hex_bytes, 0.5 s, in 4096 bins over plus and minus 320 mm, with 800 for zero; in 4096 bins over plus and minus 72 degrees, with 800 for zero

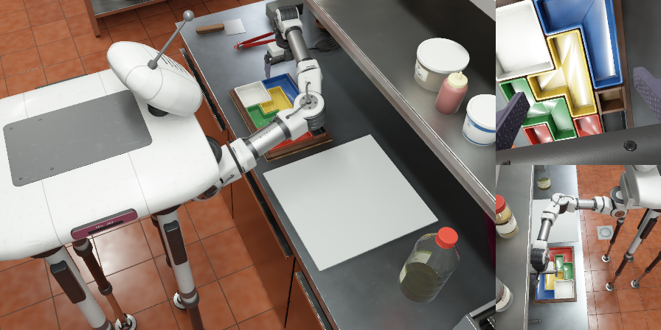R 117 1197 1349, 0 100 0, 93 0 38, 110. Base. Camera 1352, -1 79 61, 100 1 0

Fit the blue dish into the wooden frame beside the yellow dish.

done
